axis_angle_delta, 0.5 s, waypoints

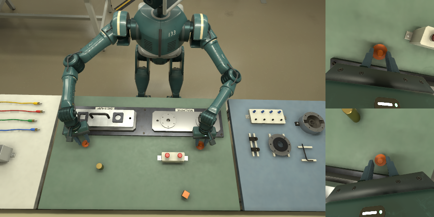R 633 -387 48, 33 12 -94, 34 -94 0, 34. L 628 234 39, 31 1 -95, 2 -100 0, 34. Base. Camera 928 2 1099, -43 2 -90, -1 100 3

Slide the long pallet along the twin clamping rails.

right position: -1.2 0.3 7.8; rotation: -0.51 -0.57 0.64 17.1
left position: -3.0 2.0 4.7; rotation: -0.05 0.06 1.00 2.6
base: 0.0 0.0 0.0
